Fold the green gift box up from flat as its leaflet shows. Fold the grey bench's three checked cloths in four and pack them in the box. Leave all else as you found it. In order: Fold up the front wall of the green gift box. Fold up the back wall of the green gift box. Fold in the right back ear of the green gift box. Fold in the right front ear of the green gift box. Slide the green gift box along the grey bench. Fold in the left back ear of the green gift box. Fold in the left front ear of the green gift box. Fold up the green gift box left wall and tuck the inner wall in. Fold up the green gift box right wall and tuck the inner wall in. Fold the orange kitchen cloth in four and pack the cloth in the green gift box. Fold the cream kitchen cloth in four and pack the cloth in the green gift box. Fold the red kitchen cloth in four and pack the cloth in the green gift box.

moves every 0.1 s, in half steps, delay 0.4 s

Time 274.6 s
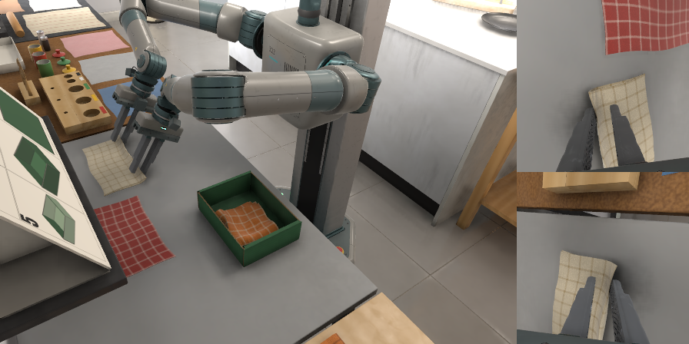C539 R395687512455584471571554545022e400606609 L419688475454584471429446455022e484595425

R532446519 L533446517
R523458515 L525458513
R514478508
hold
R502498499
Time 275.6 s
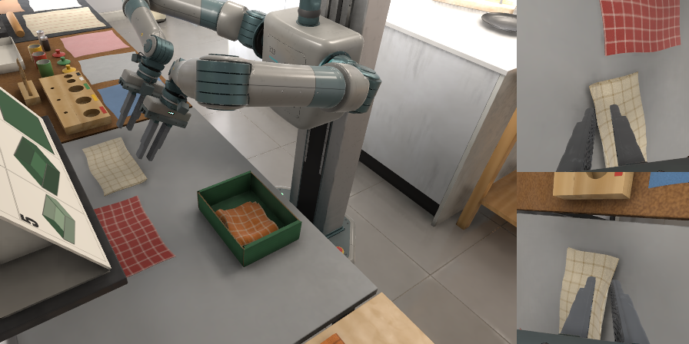C539 R400677516455584471571554545022e401600612 L424677478454584471429446455022e487588426

R476482529510500486500e515480535 L494492507516476496500e495504503
R467478537511500482503e517480544 L494490509518470495505
R462472539512500478500 L491490510522466494500
R456470538515500477504 L491492512524462494505
R455468535517498476500 L491494512525460492500
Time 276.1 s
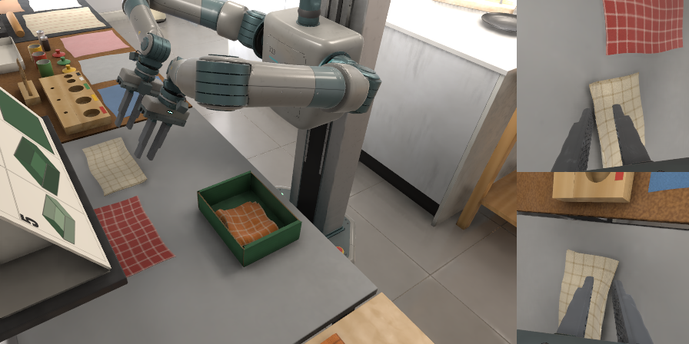C539 R399676517457586473573551546027e402599613 L424677478456585471431448450029e487588426

R454466533517498476505 L489496511525460492505
R452462530515500475500 L488496513525460492500
R446458529515500475505 L488498515524460494505
R442454523517500476500 L488498515524460494500
R441452519517500476506 L488498515524460494504
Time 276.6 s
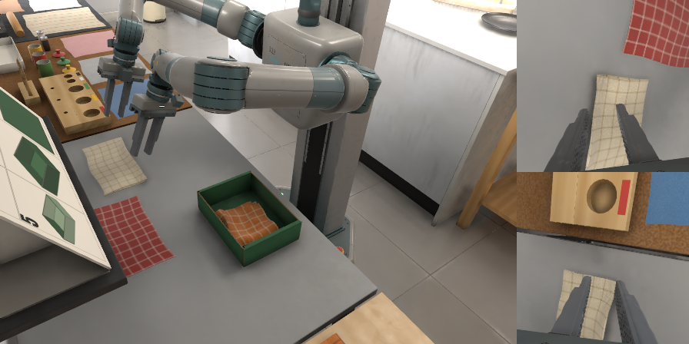C539 R390671526472594482579533551039e405595621 L421675481468592476445461426044e485590427

R448456515517500476500 L486500515522460494500e489514509
R461464512517500478500 L486502515518458495503e482514520
R478478506513500483500 L483504518514456494500
L482506520512454495504
L480510519510454494500
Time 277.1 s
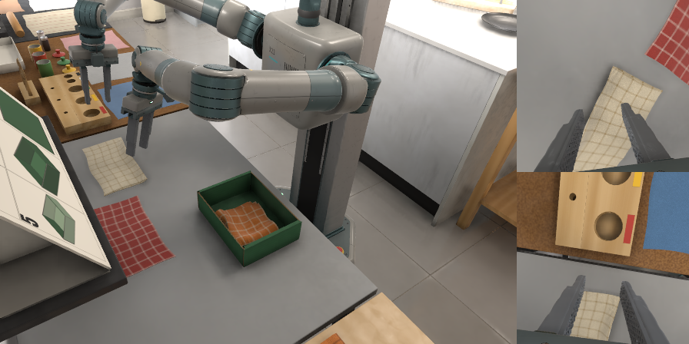C539 R377662531491599493583511554050e405592619 L418675484479597485469479407053e483594427

L480512519510454494503
L478514519512454493500
L480518519512454493504
L481520516512454493500
L485522517510454494503e483524524
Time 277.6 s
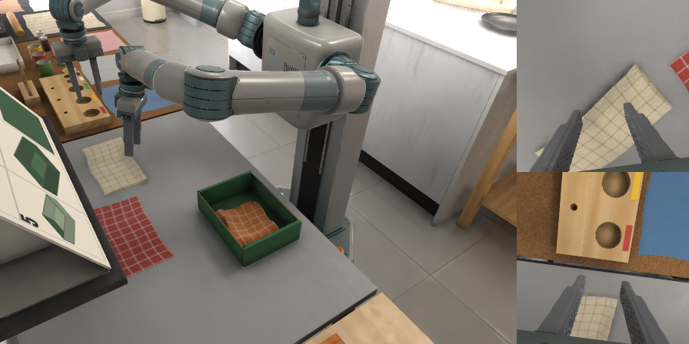C539 R373659532501600500584499554050e404590612 L414677488488599489500489401063e479597432

L488522513510454494500e486520521
L491522512510456494500
L495524509510464494500
L498524506507472496500
L501526502504482499500
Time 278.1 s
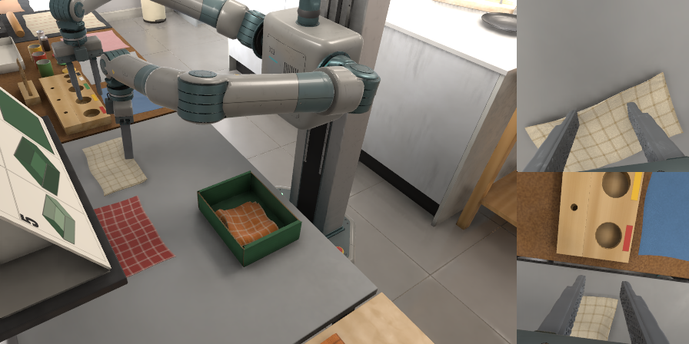C539 R373659532500600500584499554050e404590612 L409681491496600495534497406070e475603438

L502526501502492501500
L502524499
L502520501
L502512499
hold
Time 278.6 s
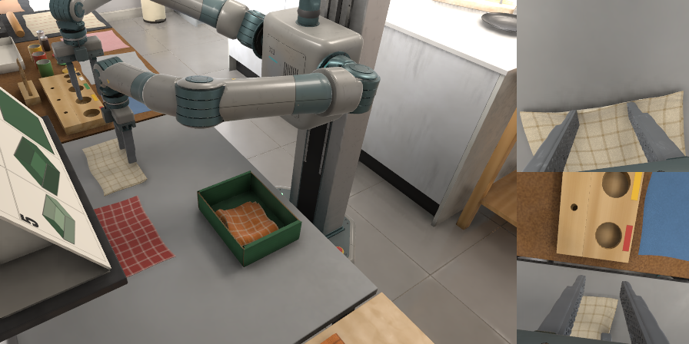C539 R373659532500600500584499554050e404590612 L408687493500600500554500416070e473607440

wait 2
L504492501
L504488501
L507488504
L511494505
L511502505
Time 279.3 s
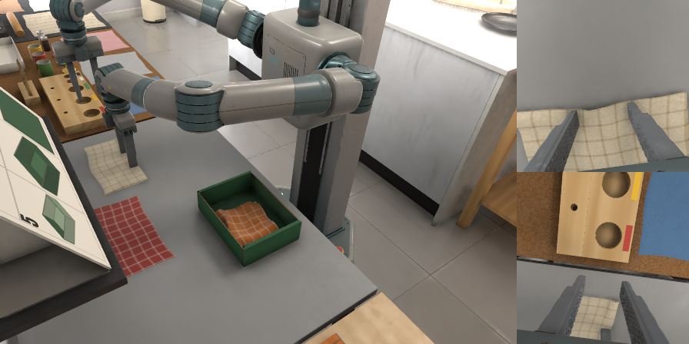C539 R373659532500600500584499554050e404590612 L408690493500600500554500416070e473610439

L509506505
L506506502
hold
L502500499
hold
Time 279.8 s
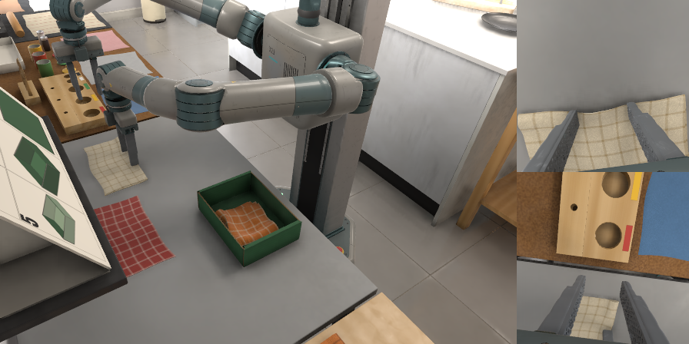C539 R373659532500600500584499554050e404590612 L409689494500600500554500416070e473609439

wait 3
L502500501
L502502501
L502504501
L502504499500500500492
L502506499
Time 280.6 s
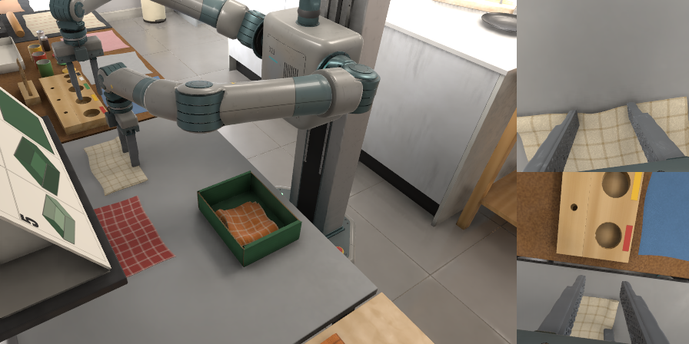C539 R373659532500600500584499554050e404590612 L409690494500600500554500416070e473610439

L502504499
hold
L502504499500500500491
hold
L504502501502500501492
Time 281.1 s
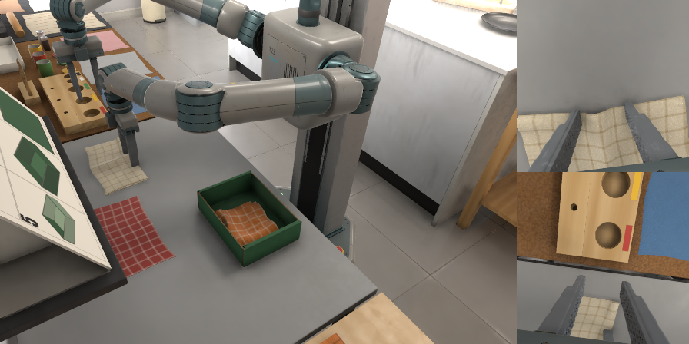C539 R373659532500600500584500554050e404590612 L409691494500600500554500416062e473610439

hold
L504504501500500500492
L504504501500500500500
L502502501500500500492
hold
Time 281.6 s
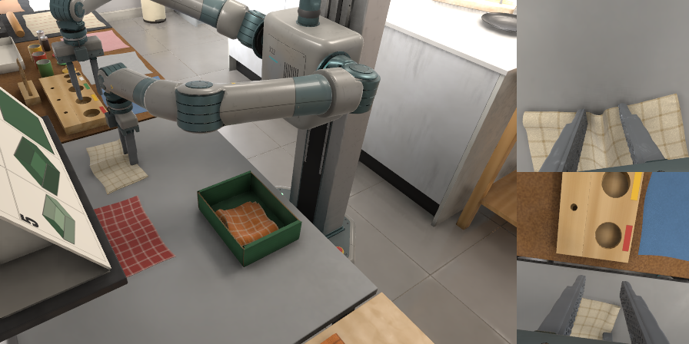C539 R373659532500600500584499554050e404590612 L409691494499600500554500416046e473610439

L502504499502500501490
L504504499502500501490
L504504501500500500503
hold
L504502501501500498494
